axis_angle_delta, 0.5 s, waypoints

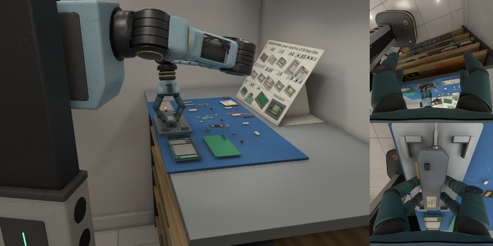R 398 -201 38, -16 -6 -99, 35 -93 0, 32, tips 19 -22 131, 19 26 131, -19 24 131, -19 -22 131. L 443 240 187, 0 -26 -97, 100 -1 0, 112, tips 19 66 131, 19 -66 131, -19 -66 131, -19 66 131. Base. Camera -664 -434 401, 93 16 -33, 16 -99 -1

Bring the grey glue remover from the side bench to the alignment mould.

right position: 0.0 0.0 0.0; rotation: 0.41 -0.05 0.91 0.7; gripper: 6.2; thumb: 0.0 -1.9 0.0; index: 0.0 1.8 0.0; middle: 0.0 1.8 0.0; ring: 0.0 -1.9 0.0
left position: 0.0 0.0 0.0
base: 0.0 0.0 0.0
